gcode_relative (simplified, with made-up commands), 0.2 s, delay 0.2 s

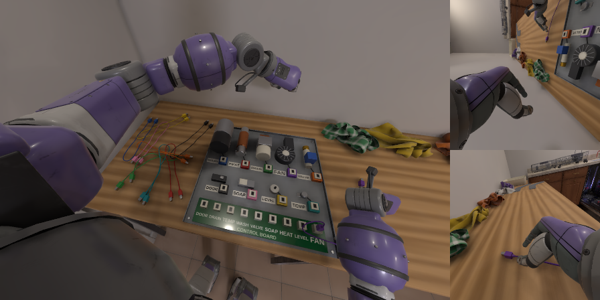R 530 -327 883, 68 1 -73, 1 -100 0, 13, tips 15 27 125, 15 67 126, 6 44 74, -10 40 66. L 635 83 1121, 76 0 -65, 0 100 0, 12, tips 15 -27 124, 15 -66 125, 7 -43 75, -10 -41 66. Base. Head 28 52. Camera 95 35 1406, 54 29 -79, 47 -88 0

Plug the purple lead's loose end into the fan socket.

T1 G91 G1 X18.1 Y0.2 Z-6.5 A0.0 B0.0 C0.5 S13.1
T2 G91 G1 X0.0 Y0.0 Z0.0 A0.0 B0.0 C0.0 S11.9
